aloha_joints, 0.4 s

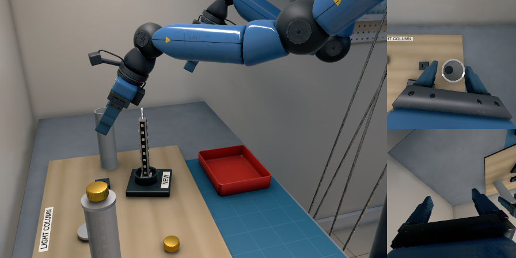R joints 17 -4 125 6 -94 -10, 472 -312 204, 47 -4 -88, 9 100 0, 94. L joints -29 38 49 -16 -60 -148, 696 -64 131, 52 -2 -85, -3 -100 0, 65. Torso joints 790. Base. Camera 563 737 484, -9 -90 -43, -100 10 0
[-0.506, 0.668, 0.861, -0.280, -1.044, -2.590, 0.70, 0.298, -0.076, 2.189, 0.101, -1.634, -0.180, 1.00, 0.790, 0.000, 0.000, 0.000]

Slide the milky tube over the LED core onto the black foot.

[-0.496, 0.737, 0.671, -0.296, -0.923, -2.560, 0.70, 0.297, -0.076, 2.190, 0.101, -1.634, -0.180, 1.00, 0.790, 0.000, 0.000, 0.000]
